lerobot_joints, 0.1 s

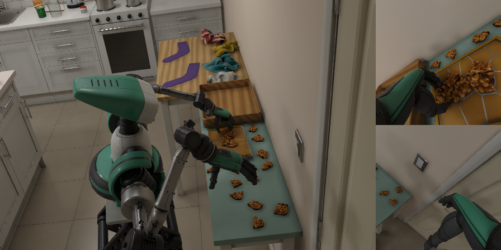R joints 116 95 -54 118 -80 106 -156, 318 -395 421, 3 -1 -100, 100 0 3, 96, tips 15 -12 123, 21 106 124, 4 106 125, -13 107 122, -28 104 102. L joints 57 91 -70 109 63 -37 35, 477 427 37, 3 -1 -100, -100 -4 -3, 41, tips 14 -15 125, 24 -72 125, 6 -71 125, -10 -40 62, -22 -39 56. Torso joints 269. Base. Camera 131 -1295 1229, 8 83 -54, 98 -17 -12
{"right_j1.pos": 116.4, "right_j2.pos": 94.7, "right_j3.pos": -53.9, "right_j4.pos": 117.6, "right_j5.pos": -80.3, "right_j6.pos": 105.5, "right_j7.pos": -155.6, "right_grip.pos": 100, "right_thumb_x.pos": 15.0, "right_thumb_y.pos": -12.0, "right_thumb_z.pos": 123.1, "right_index_x.pos": 21.1, "right_index_y.pos": 105.7, "right_index_z.pos": 124.2, "right_middle_x.pos": 4.0, "right_middle_y.pos": 106.3, "right_middle_z.pos": 125.3, "right_ring_x.pos": -12.5, "right_ring_y.pos": 106.7, "right_ring_z.pos": 121.6, "right_little_x.pos": -28.1, "right_little_y.pos": 104.4, "right_little_z.pos": 102.2, "left_j1.pos": 57.2, "left_j2.pos": 91.1, "left_j3.pos": -70.3, "left_j4.pos": 109.2, "left_j5.pos": 62.9, "left_j6.pos": -37.3, "left_j7.pos": 34.9, "left_grip.pos": 43, "left_thumb_x.pos": 14.2, "left_thumb_y.pos": -15.2, "left_thumb_z.pos": 124.7, "left_index_x.pos": 23.8, "left_index_y.pos": -72.5, "left_index_z.pos": 125.1, "left_middle_x.pos": 6.2, "left_middle_y.pos": -70.7, "left_middle_z.pos": 125.1, "left_ring_x.pos": -9.9, "left_ring_y.pos": -40.3, "left_ring_z.pos": 61.9, "left_little_x.pos": -21.6, "left_little_y.pos": -39.5, "left_little_z.pos": 55.8, "t1.pos": 268.8, "forward.pos": 0.0, "left.pos": 0.0, "turn_left.pos": 0.0}

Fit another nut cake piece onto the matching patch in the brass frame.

{"right_j1.pos": 116.4, "right_j2.pos": 94.7, "right_j3.pos": -53.9, "right_j4.pos": 117.6, "right_j5.pos": -80.3, "right_j6.pos": 105.5, "right_j7.pos": -155.6, "right_grip.pos": 100, "right_thumb_x.pos": 14.9, "right_thumb_y.pos": -12.0, "right_thumb_z.pos": 123.1, "right_index_x.pos": 21.1, "right_index_y.pos": 105.6, "right_index_z.pos": 124.3, "right_middle_x.pos": 3.9, "right_middle_y.pos": 106.3, "right_middle_z.pos": 125.3, "right_ring_x.pos": -12.6, "right_ring_y.pos": 106.7, "right_ring_z.pos": 121.6, "right_little_x.pos": -28.2, "right_little_y.pos": 104.3, "right_little_z.pos": 102.2, "left_j1.pos": 57.1, "left_j2.pos": 91.0, "left_j3.pos": -70.4, "left_j4.pos": 109.2, "left_j5.pos": 62.6, "left_j6.pos": -37.2, "left_j7.pos": 35.1, "left_grip.pos": 48, "left_thumb_x.pos": 14.2, "left_thumb_y.pos": -12.9, "left_thumb_z.pos": 124.7, "left_index_x.pos": 23.8, "left_index_y.pos": -75.6, "left_index_z.pos": 125.1, "left_middle_x.pos": 6.2, "left_middle_y.pos": -73.9, "left_middle_z.pos": 125.2, "left_ring_x.pos": -9.9, "left_ring_y.pos": -40.5, "left_ring_z.pos": 61.8, "left_little_x.pos": -21.2, "left_little_y.pos": -39.4, "left_little_z.pos": 56.1, "t1.pos": 268.8, "forward.pos": 0.1, "left.pos": -0.1, "turn_left.pos": 0.0}
